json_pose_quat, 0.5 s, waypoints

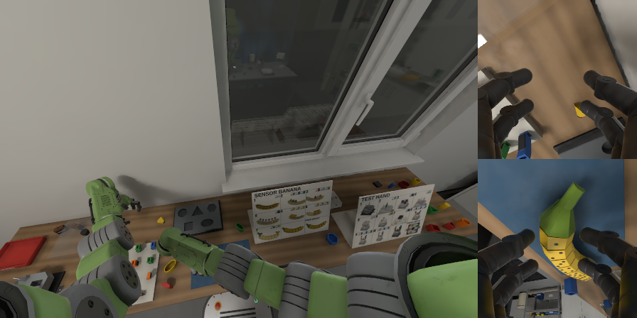R 284 116 64, -15 -45 -88, 95 -31 0, 45, tips 18 -30 147, 18 31 147, -18 30 147, -18 -30 147. L 527 520 118, 1 1 -100, 88 -47 0, 51, tips 18 34 147, 18 -34 147, -18 -34 147, -18 34 147. Base. Camera 113 -4 921, 68 -7 -73, -10 -100 0
{"right": {"position": [0.284, 0.116, 0.064], "rotation": [0.143, 0.784, 0.571, -0.198], "gripper": 0.045, "thumb": [0.018, -0.030, 0.147], "index": [0.018, 0.031, 0.147], "middle": [-0.018, 0.030, 0.147], "ring": [-0.018, -0.030, 0.147]}, "left": {"position": [0.527, 0.520, 0.118], "rotation": [0.003, -0.856, -0.517, -0.006], "gripper": 0.051, "thumb": [0.018, 0.034, 0.147], "index": [0.018, -0.034, 0.147], "middle": [-0.018, -0.034, 0.147], "ring": [-0.018, 0.034, 0.147]}, "base": [0.000, 0.000, 0.000]}

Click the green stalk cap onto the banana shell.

{"right": {"position": [0.289, 0.119, 0.073], "rotation": [0.144, 0.784, 0.570, -0.200], "gripper": 0.026, "thumb": [0.018, -0.020, 0.147], "index": [0.018, 0.020, 0.147], "middle": [-0.018, 0.019, 0.147], "ring": [-0.018, -0.019, 0.147]}, "left": {"gripper": 0.052}}
